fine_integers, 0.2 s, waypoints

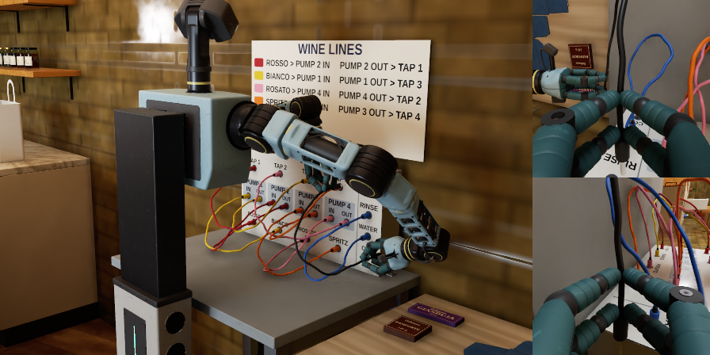R 382 -324 97, 3 91 -42, -1 42 91, 1, tips 19 -8 132, 19 9 132, -19 9 131, -19 -10 131. L 330 -203 288, 4 -34 -94, -3 94 -34, 0, tips 19 6 132, 19 -9 132, -19 -8 131, -19 10 132. Base. Camera -906 -1302 663, 66 72 -21, 74 -68 1
38189,-32436,9686,157,26169,16778,51,1902,-770,13234,1857,901,13186,-1857,942,13125,-1857,-975,13113,33038,-20281,28795,-499,30590,-5311,0,1913,582,13184,1857,-859,13236,-1857,-848,13144,-1857,995,13169,0,0,0

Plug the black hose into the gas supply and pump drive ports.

38951,-28132,6882,6,25507,17718,0,1902,279,12734,1857,-450,12586,-1857,-258,12625,-1857,126,12612,36803,-22123,27036,-1,30503,-5646,0,1903,-131,12867,1857,379,12708,-1857,94,12736,-1857,-26,12753,3,2,0
